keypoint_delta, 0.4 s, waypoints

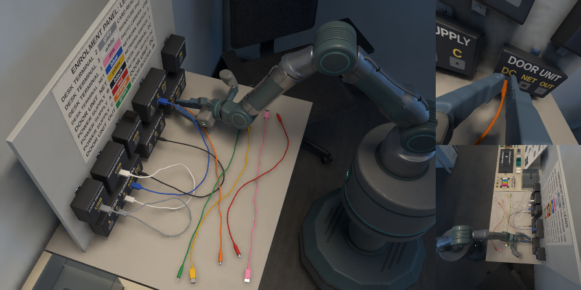R -142 1193 997, -86 30 41, 39 -13 91, 9. Base. Camera 1254, -1 82 57, 100 1 0

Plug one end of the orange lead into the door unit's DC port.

R488500504502499509496501493 B500500500
